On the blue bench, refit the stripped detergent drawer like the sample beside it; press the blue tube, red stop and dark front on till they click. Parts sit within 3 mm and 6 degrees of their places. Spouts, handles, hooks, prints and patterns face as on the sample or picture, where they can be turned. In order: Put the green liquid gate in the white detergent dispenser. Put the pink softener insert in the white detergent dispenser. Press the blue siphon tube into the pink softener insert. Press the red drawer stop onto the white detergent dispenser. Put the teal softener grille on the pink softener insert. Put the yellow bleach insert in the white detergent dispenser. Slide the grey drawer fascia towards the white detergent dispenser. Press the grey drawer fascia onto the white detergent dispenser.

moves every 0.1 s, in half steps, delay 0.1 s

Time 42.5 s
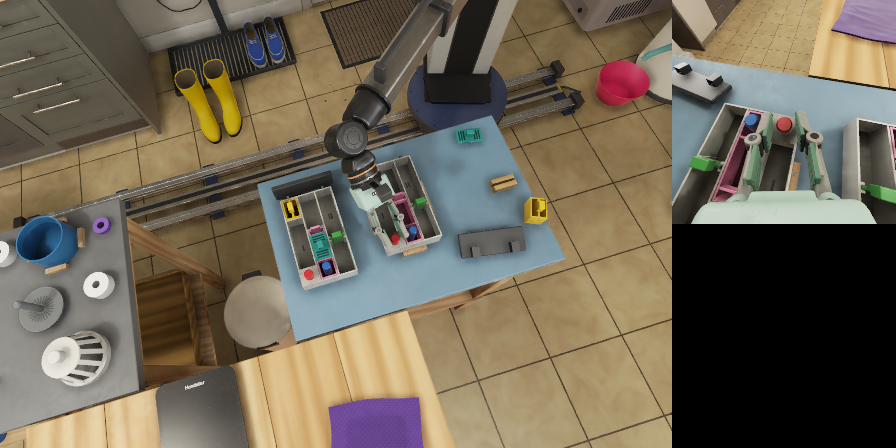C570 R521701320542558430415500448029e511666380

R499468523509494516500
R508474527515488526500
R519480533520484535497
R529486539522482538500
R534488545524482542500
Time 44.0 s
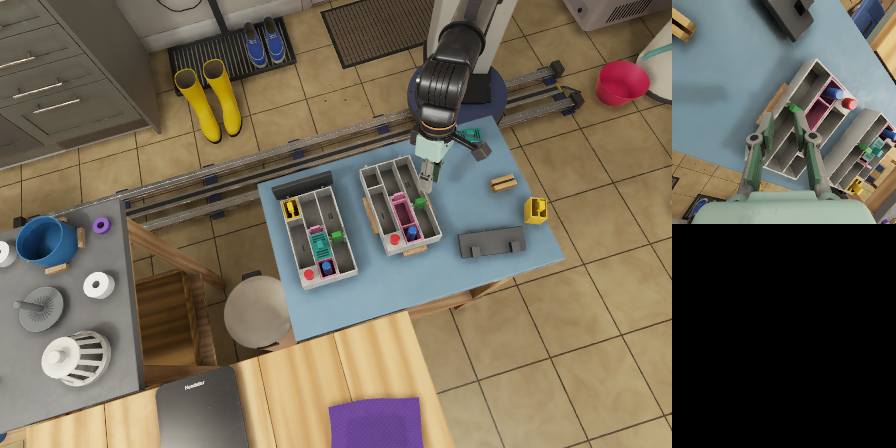C570 R542694350499595468447473420026e550641390

R567502575522482543500
R567504575522482543500
R567506575524482542500
R566508573524482542500
R564510569524482542500
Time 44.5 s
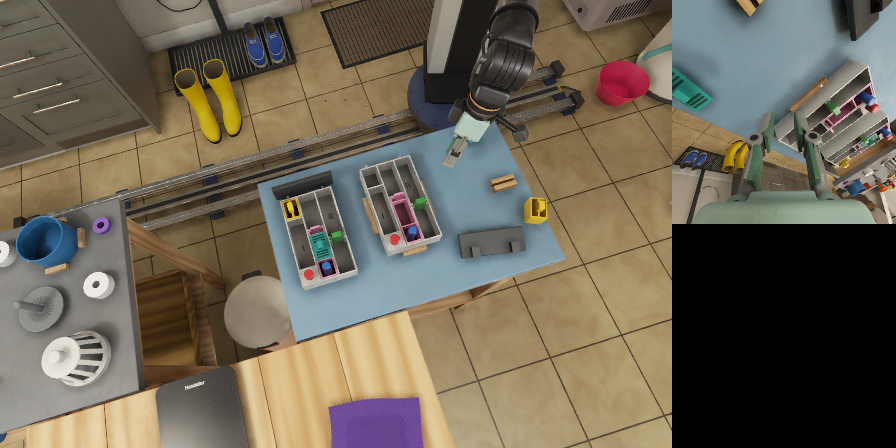C570 R556694364474595481466473410026e574641399

R563512568524482544500
R560514565524482544500
R556516563524482542500
R551516558524482542500
R546518554524482542500
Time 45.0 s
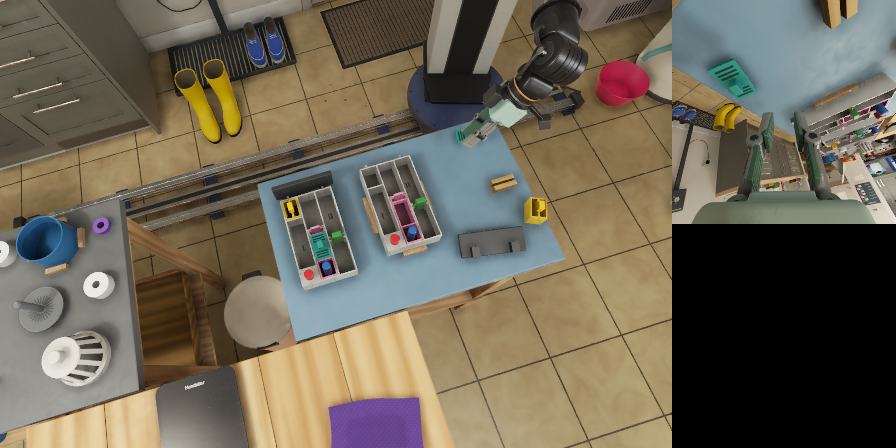C570 R567697378449586490485480403026e597647407

R543520547522482543500
R538522543522482543500
R530524536523482540500
R524524530522484538500
R516520521518486531500
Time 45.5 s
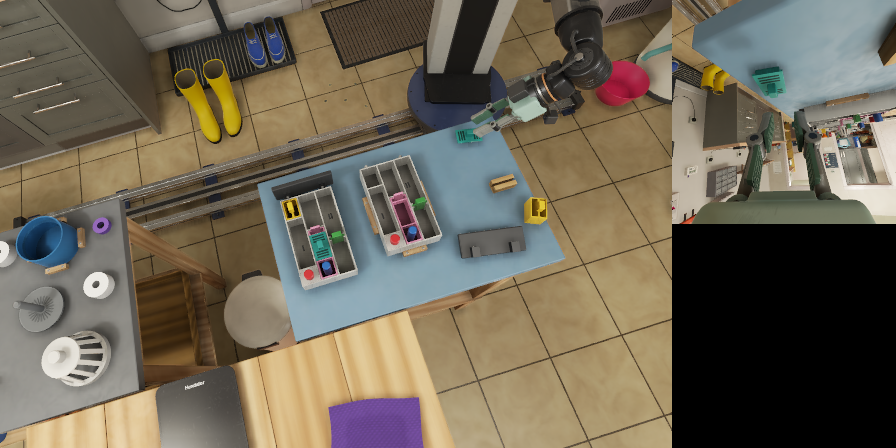C570 R575701387428569494501492400026e614658414

R510516513513490523500
R504510507508494514500
hold
R501502502
hold
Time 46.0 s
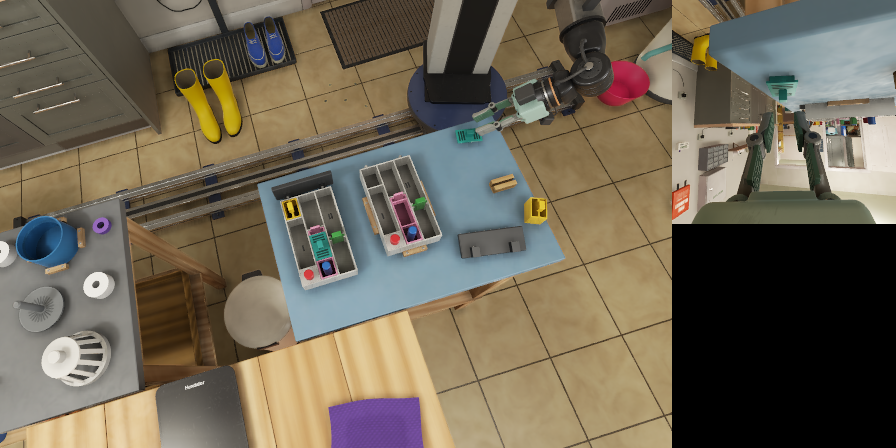C570 R576704389419559494507500400026e620666417

hold
R493512499
R488524500
R481536499
R481538499
R486530499
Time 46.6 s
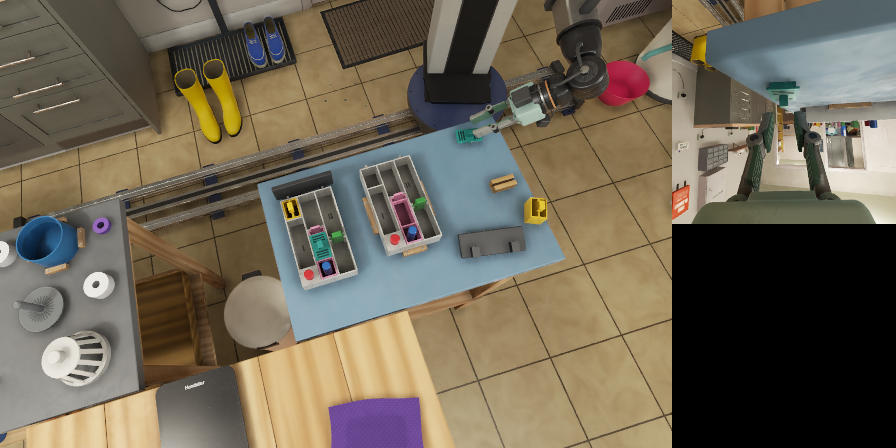C570 R575707389419559494507500400026e619669417

R490522499
hold
hold
hold
R500500500500500500474
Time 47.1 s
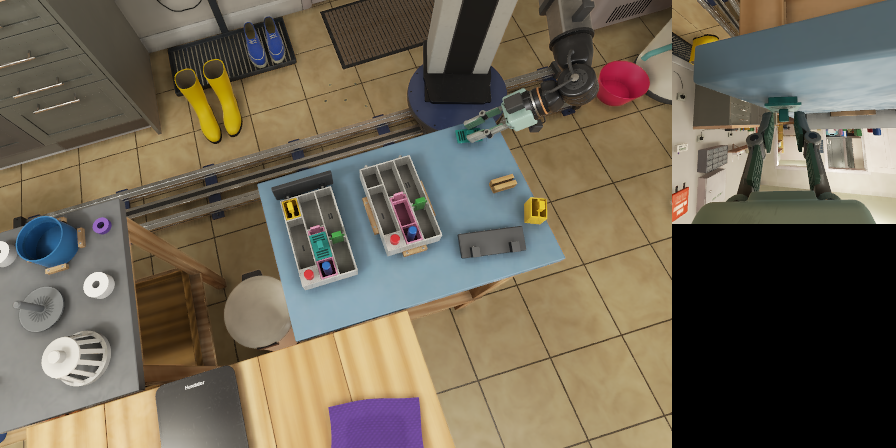C570 R573711389419559494507500400026e618672416

hold
hold
hold
hold
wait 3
R499484498500498500500
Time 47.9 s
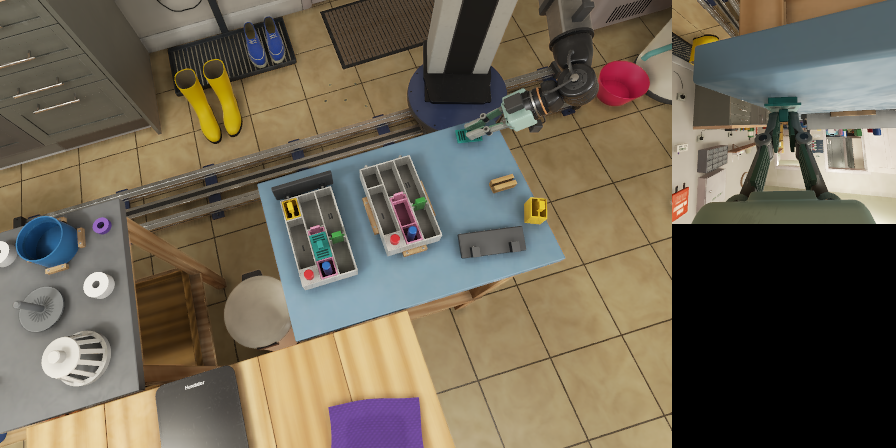C570 R573711389419559494507500400010e618672416

R496466497500496500500
R494438494500488500500
R490412490500478500500
R485390481500468500500
R479374475500460500500
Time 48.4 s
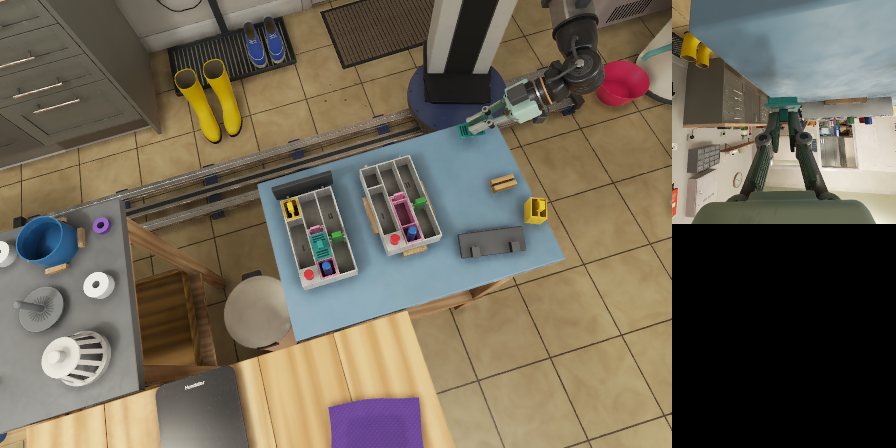C570 R572701387420559489514500401010e617666418

R471368466500454500500
R464370461498452501500
R457378453498450501500
R454390448499448503500
R450402443499448503500
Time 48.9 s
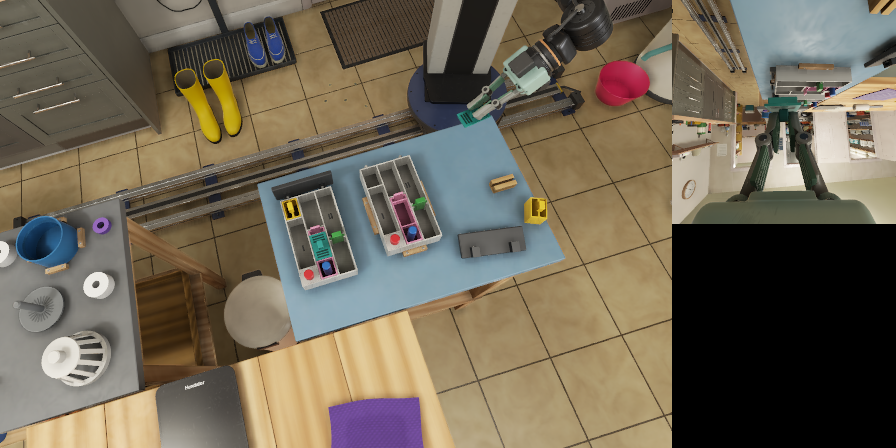C570 R566676380428560465544500410010e609645425

R445416439499448503500
R443432436498448501500
R440446435498448501500
R439460433498448501500
R439472433498450501500
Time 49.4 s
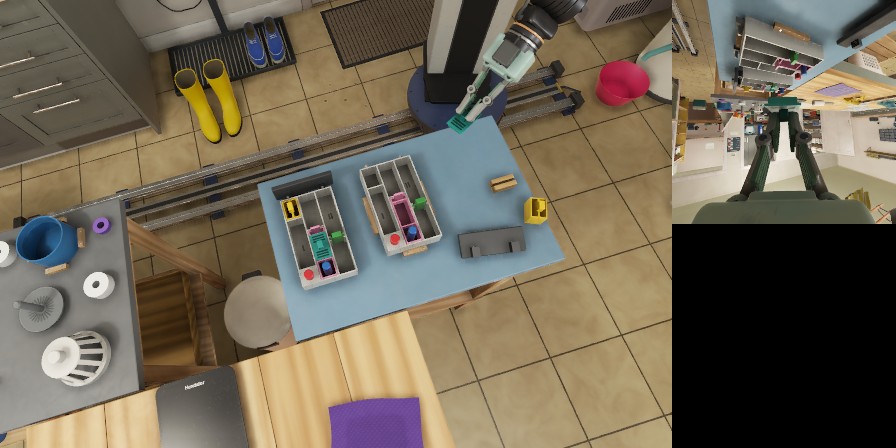C570 R555662368445560442572500431010e594632425

R438486431498450501500
R438500431498450501500
R438514434498448501500
R439526436498448501500
R442540438498448501500
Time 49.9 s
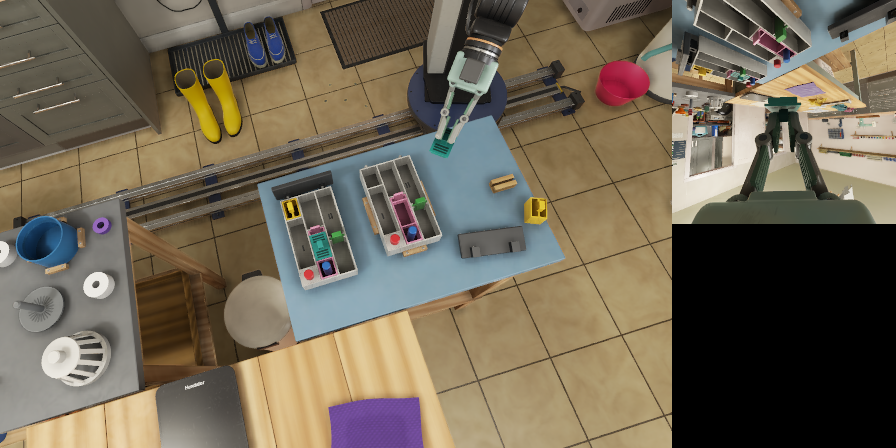C570 R545660356465560428590500456010e573630420

R446552441498448501500
R450568443500448500500
R453580449500448500500
R457594453500448500500
R463604459500450500500
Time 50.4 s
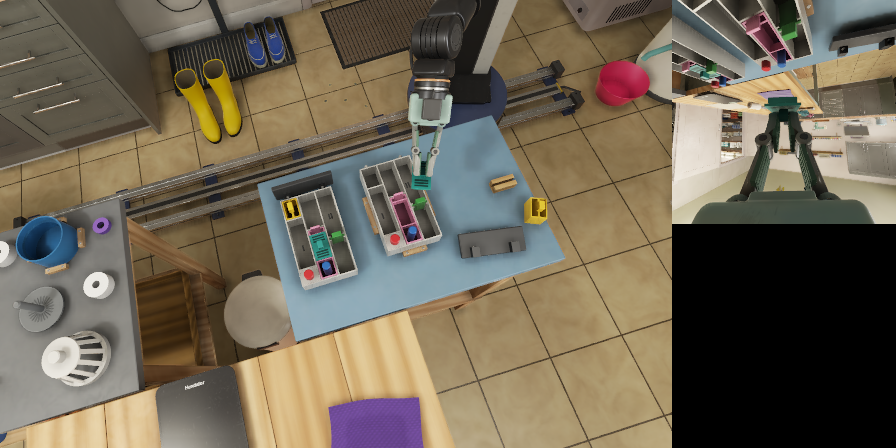C570 R534671344492560420599500489010e551639411

R470612467500452500500
R478612473500456500500
R485596481500464500500
R489574488500472500500
R494546494
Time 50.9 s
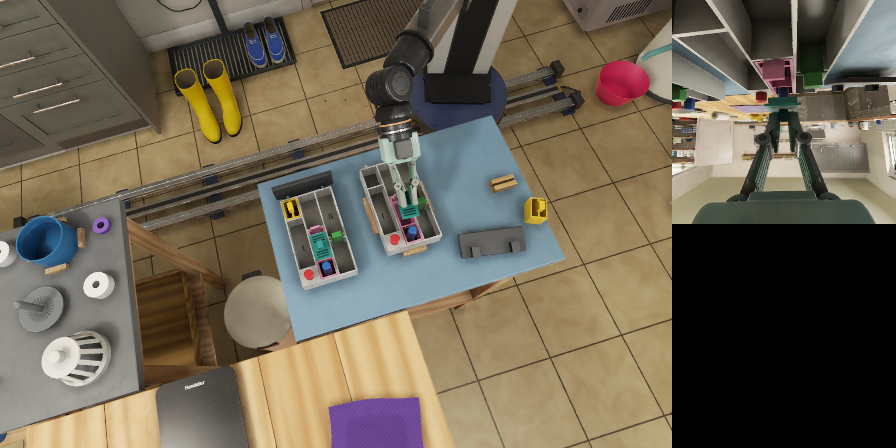C570 R528694337518559422597500522010e532657403

hold
hold
hold
hold
R498504501498498501500
R498508501
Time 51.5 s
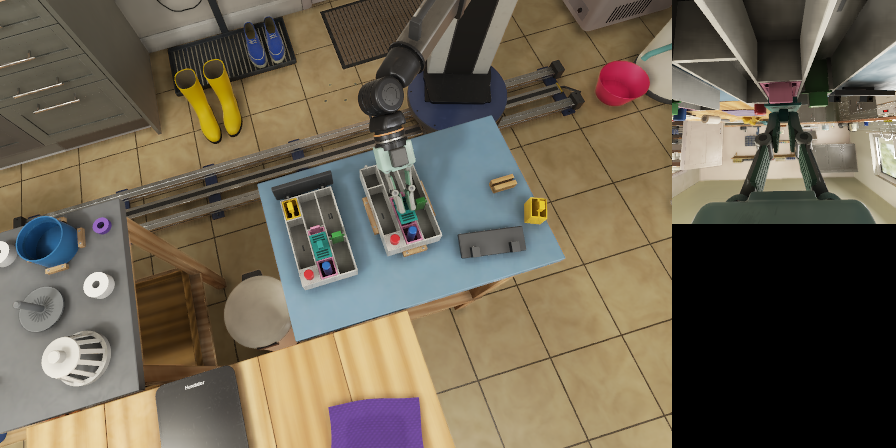C570 R528698336522560423596500528010e529662401

R498514501
R500518500
R500518500
R500516500
R500512500
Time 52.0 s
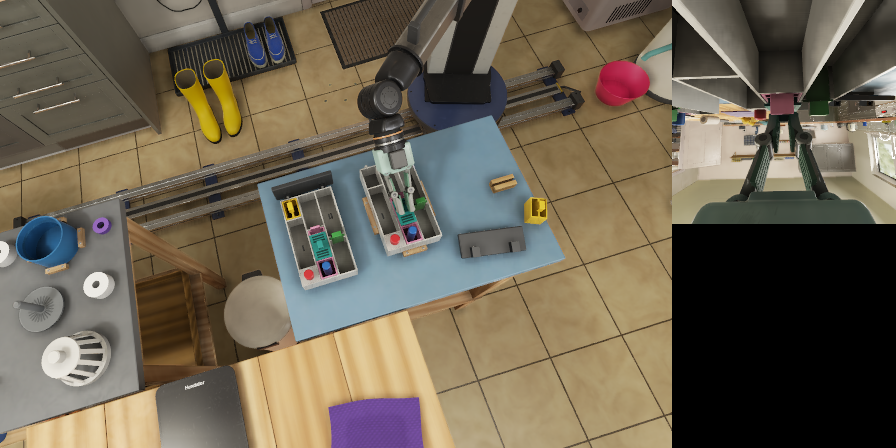C570 R528701336523559423596500529010e528664401

hold
hold
hold
R500500500500500500510
R500500500500500500509
hold
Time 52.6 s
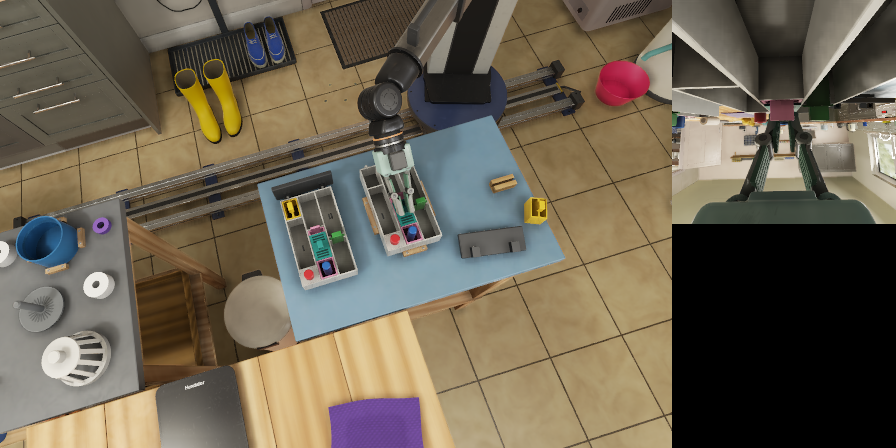C570 R528702336523559422596500528010e528666401

hold
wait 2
R497486506
R501472513
R517454518500506500500
R541446520500512500500
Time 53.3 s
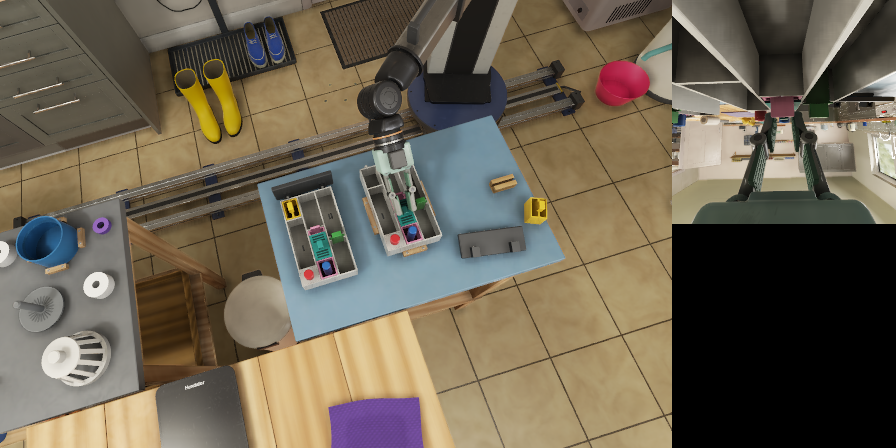C570 R527700337523559422596500528019e528664402

R578446516503518501500
R608452513503522501507
R631464509503522501500
R642476507502522499500
R647484505502520499500
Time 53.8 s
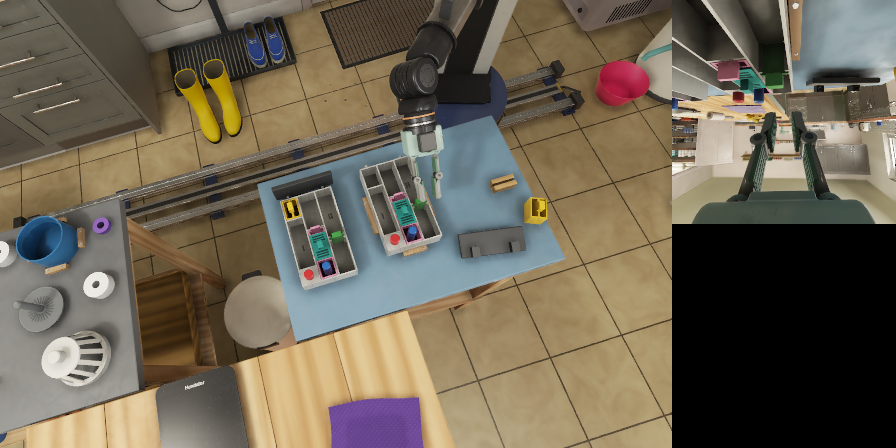C570 R540691340515560422598500519019e546655407

R648490502502520499500
R647496500502518499500
R647502500500518500500
R647508500500518500500
R646514498502520499500
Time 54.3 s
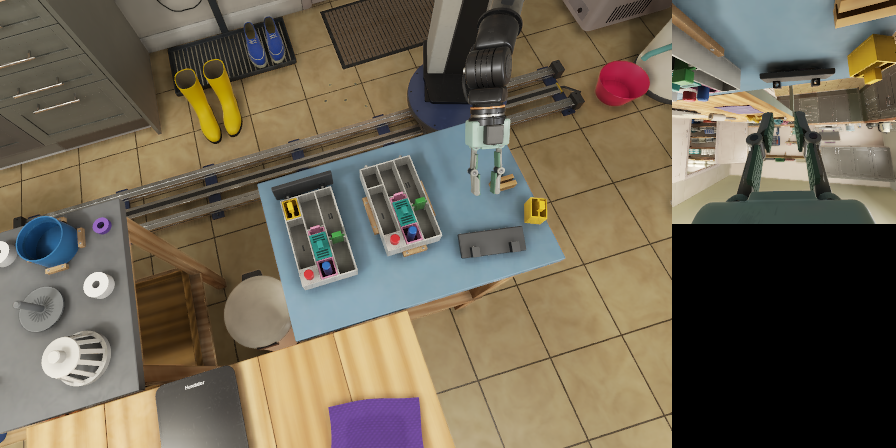C570 R571689341503561421600500504026e576653410

R640522497502522499500
R630530494502522499500
R602532493502520499500
R572532494502516499500
R539522496
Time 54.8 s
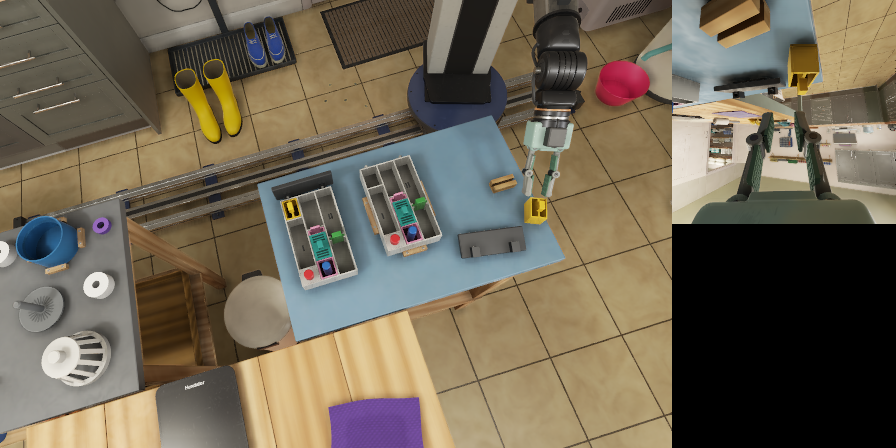C570 R597693341492562422599500490026e604656410

R520512498500506500500
hold
hold
hold
hold
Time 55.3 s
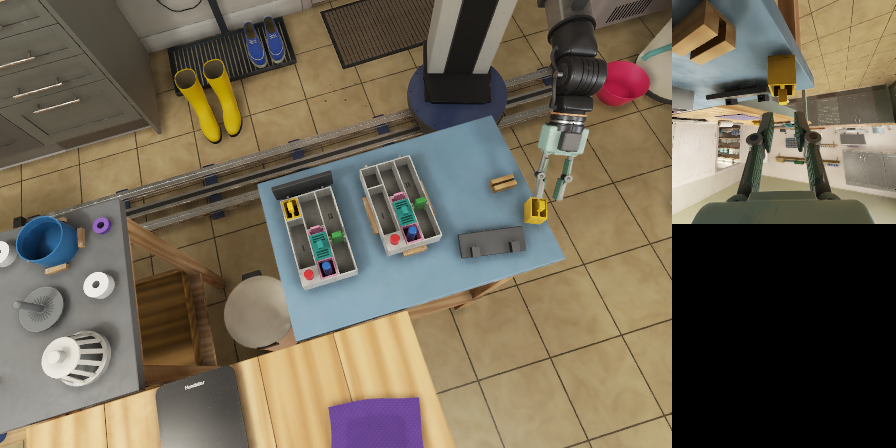C570 R603696340488562423599500485026e610659409

R497512495
R496524489
R496536481
R496540481
R498532485
R499520489
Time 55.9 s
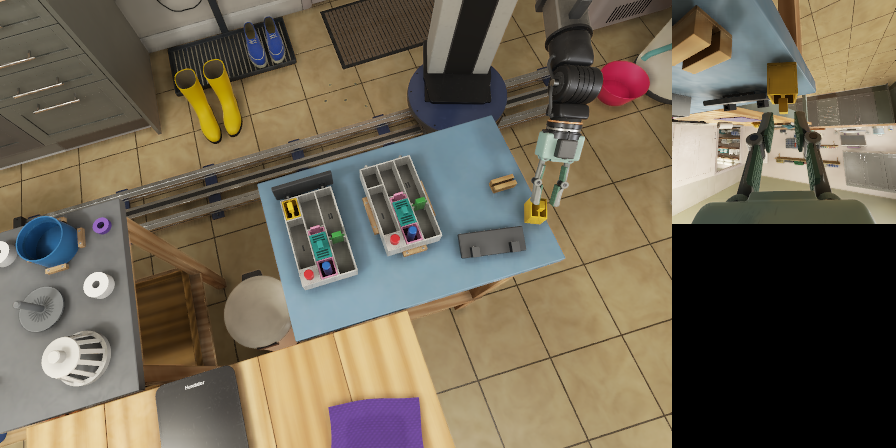C570 R602701338488563423599500485026e609662407

hold
R499506498
hold
R500502500502500499474
hold
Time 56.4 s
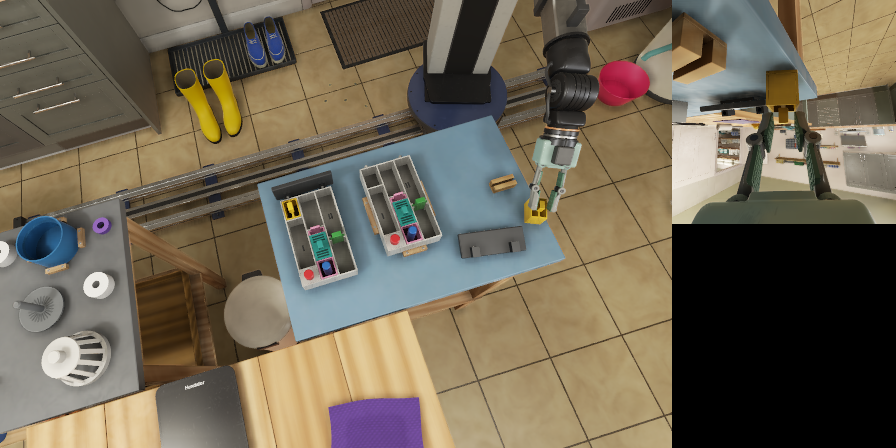C570 R602703337488562423599500485026e609665405

R500500500
hold
hold
hold
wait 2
R498488501
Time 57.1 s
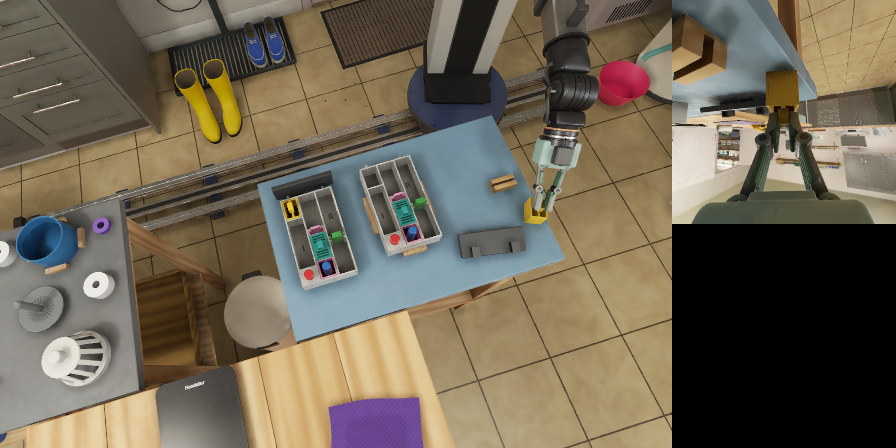C570 R602703337489563423599500485010e609664405

R492474502498498501500
R472452507498492501500
R450436512500488500500
R421430519500484500500
R397434526500482500500
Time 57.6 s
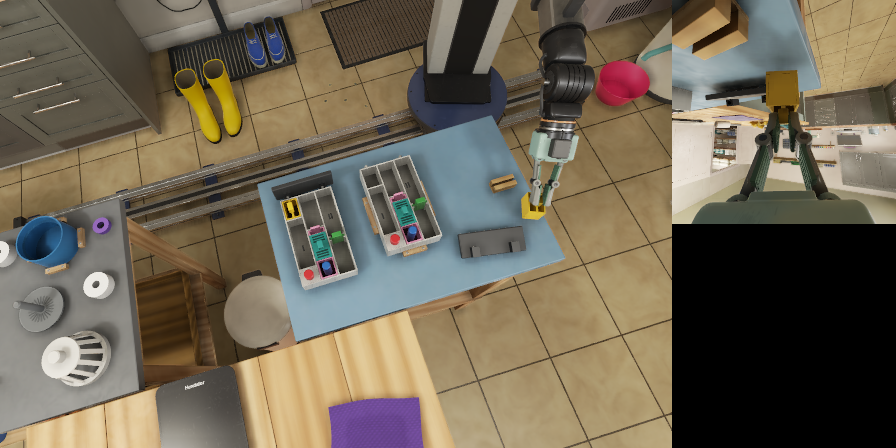C570 R599698337491563423599500488010e605660406

R383444529500482500500
R373454532500484500500
R369462532498486501500
R367470533498486501500
R366478534498486501500
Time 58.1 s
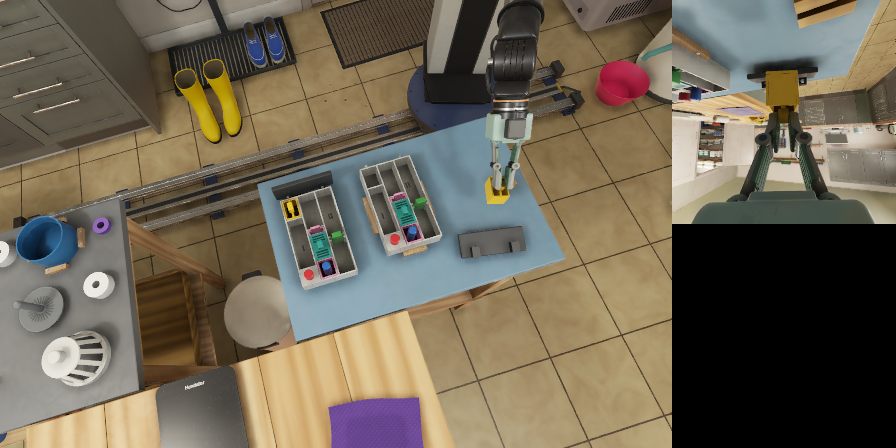C570 R574686343500563422600500500010e583650411

R366484534500486500500
R366490534500486500500
R363494533500486500500
R363500533501486502500
R363504533500486500500
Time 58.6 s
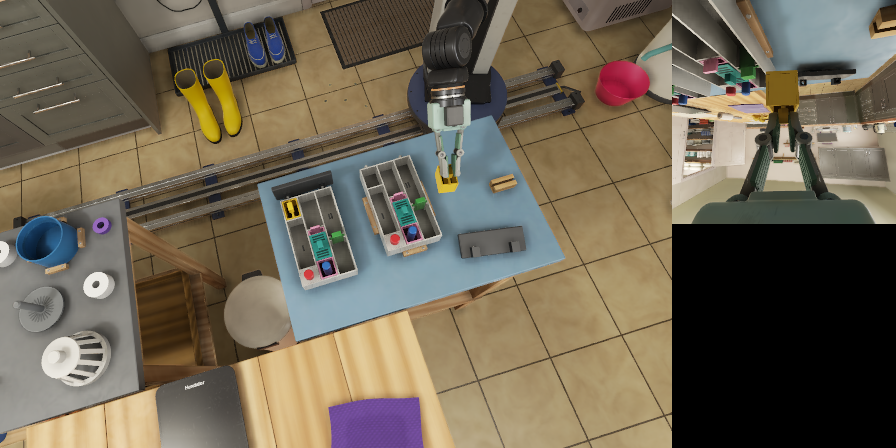C570 R547683350508563423599500510010e557648416

R366510534500484500500
R366516534500484500500
R372524533500482500500
R383532529501482502500
R410532523501484502500
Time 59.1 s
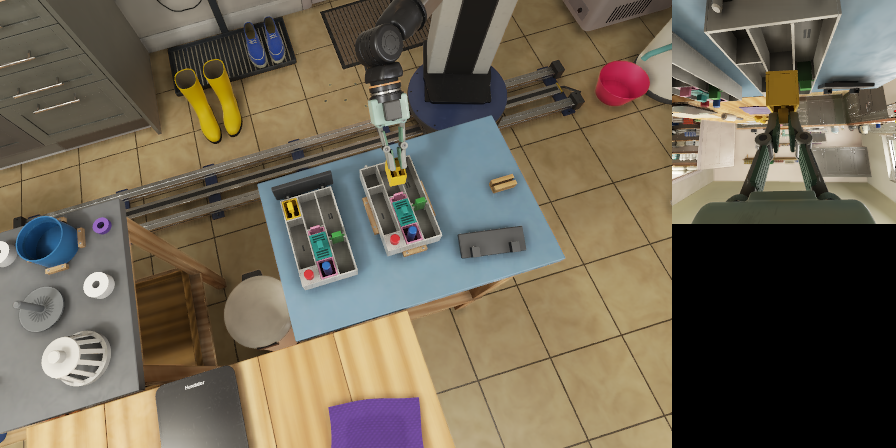C570 R521686356517563424598500521010e529650419

R438530516500488500500
R465520511500492500500
hold
hold
hold
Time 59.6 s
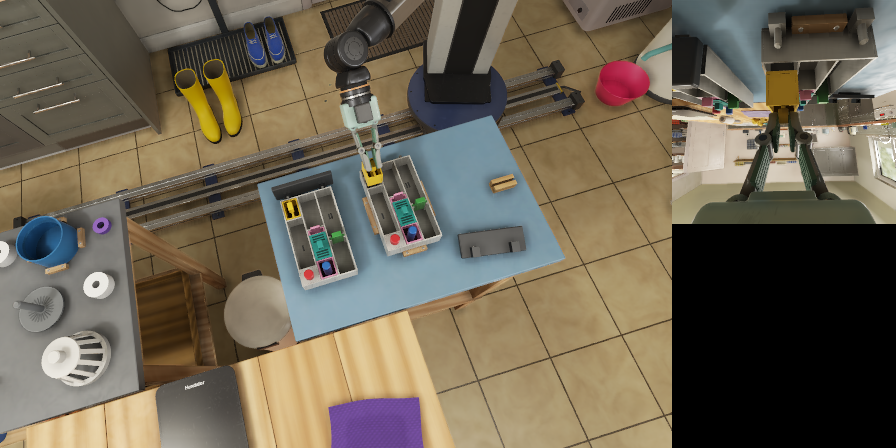C570 R510691358522563425596500528010e515654420

hold
R500504500
R500508500
R500514500
R500518500
R500528500
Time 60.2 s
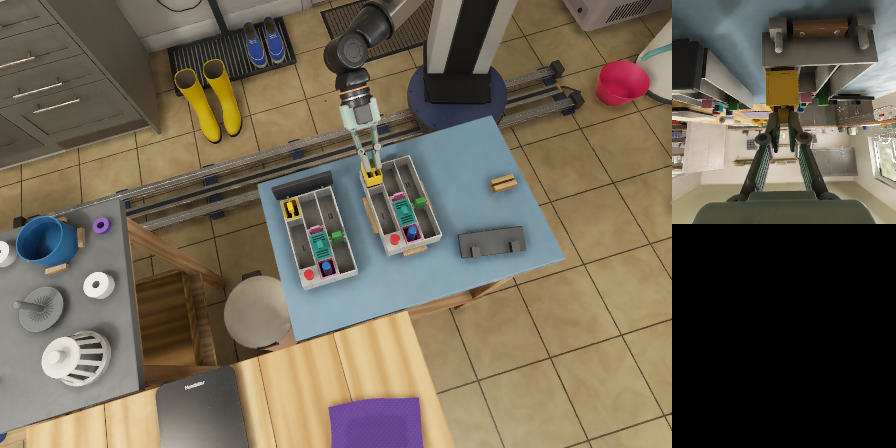C570 R510692358522563425596500528010e515655420

R500538500
R500546500
R500548500
R500538500
R500526500
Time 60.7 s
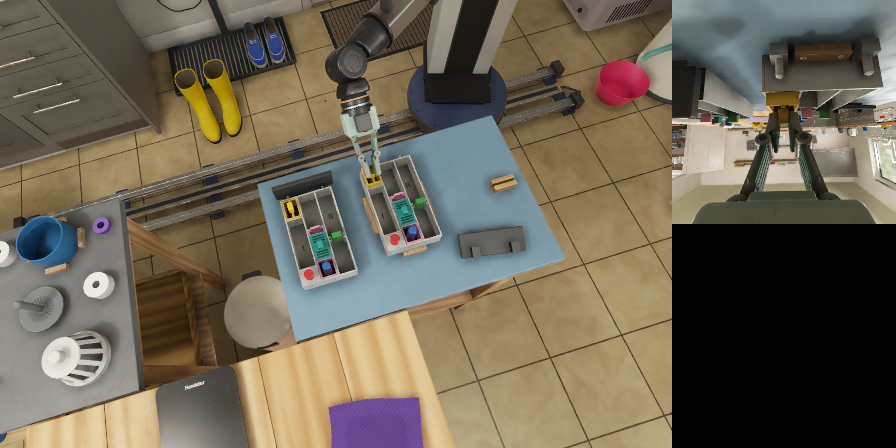C570 R510700358522563425596500528010e515661420

R500516500
hold
hold
hold
R500500500498500501510
R500500500498500501509
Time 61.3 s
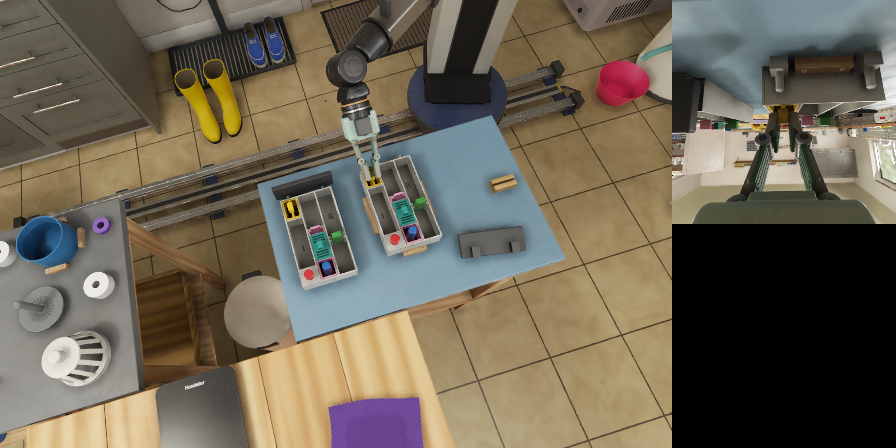C570 R510702358522563425596500528010e514664419

hold
hold
hold
hold
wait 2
R498490505
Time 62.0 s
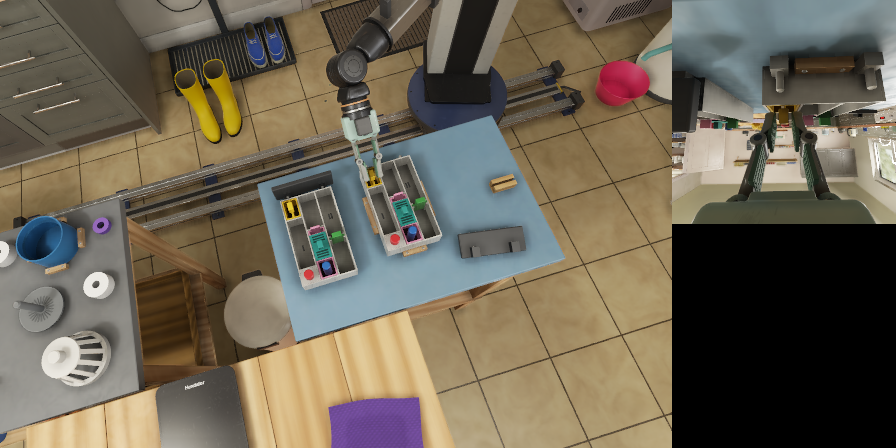C570 R510702358522562425596501528019e515664420

R500478509
R512462505502502499500
R529456491502506499500
R559460467502508499500
R583468444500508500504
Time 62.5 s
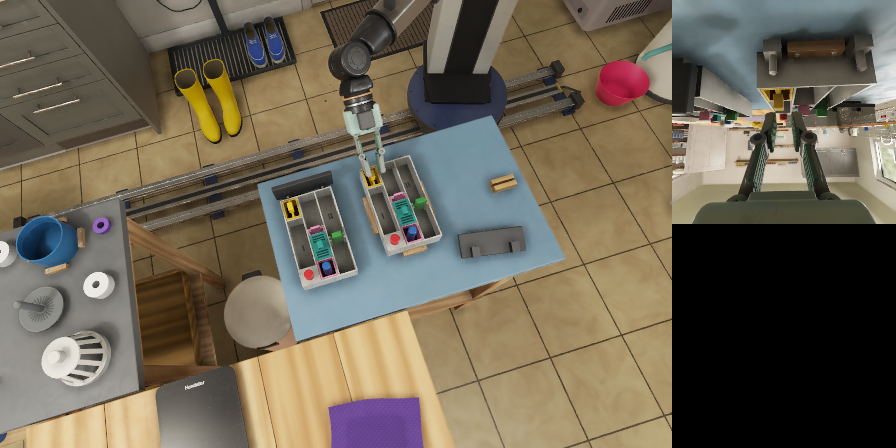C570 R513697358521563425596500527019e516660420

R599480428500508500500
R606488420501508502500
R610496418503508501500
R610500418502508499500
R609504416500508500500
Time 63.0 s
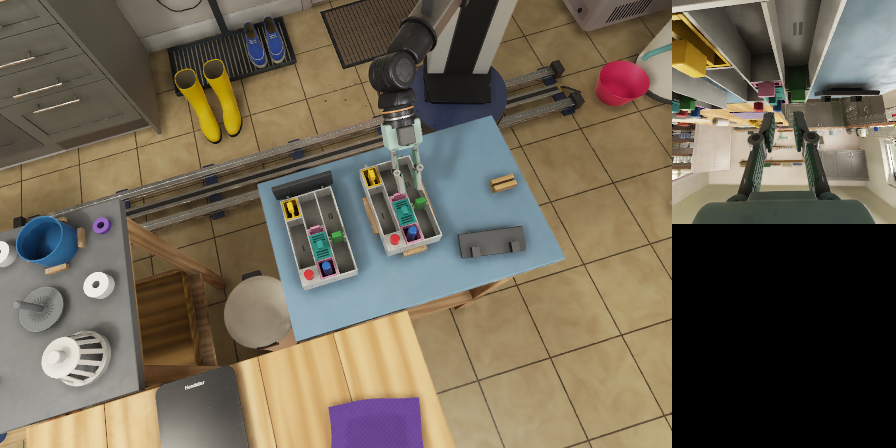C570 R532694345516564425598500521023e534656410

R608508414500508500500
R608514414500508500500
R606520415500506500500
R599530419500508500500
R589536425503508501500
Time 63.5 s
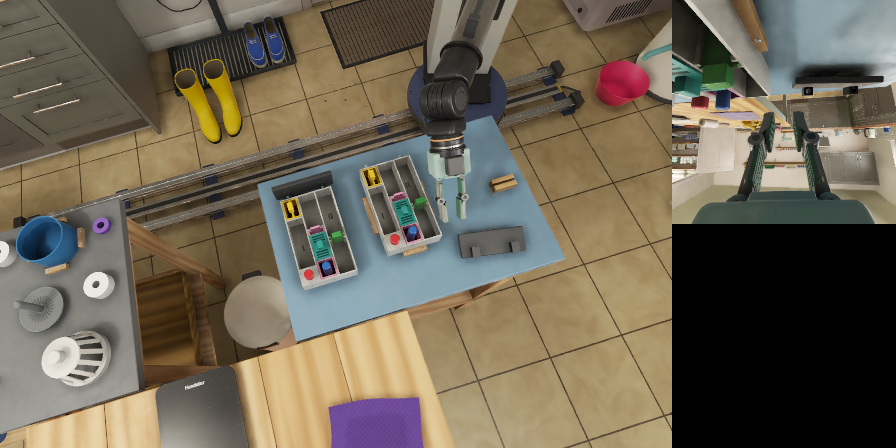C570 R554696328512564424599500516023e554658396

R568536441
R547530457500506500500
R526520476500504500500
hold
hold
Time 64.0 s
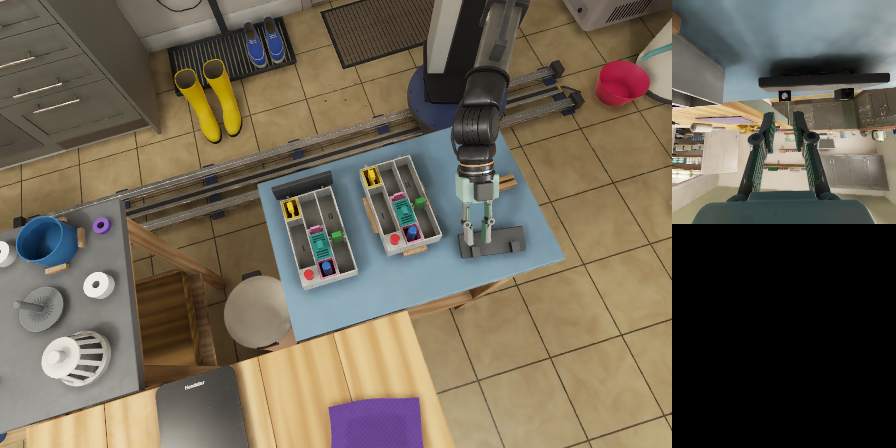C570 R565702319509565424599500512023e567663385

hold
hold
R502512495
R500524488
R502536483
R501538481
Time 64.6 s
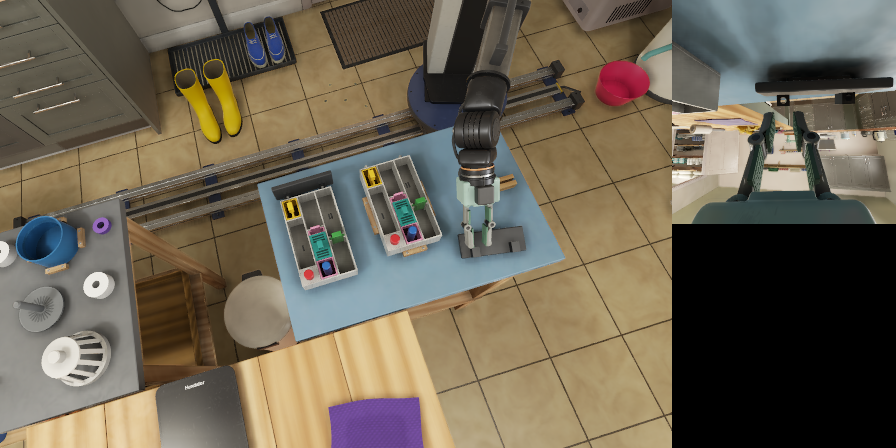C570 R565704317509565424599500511023e568664384

R501530486
R501522490
hold
hold
hold
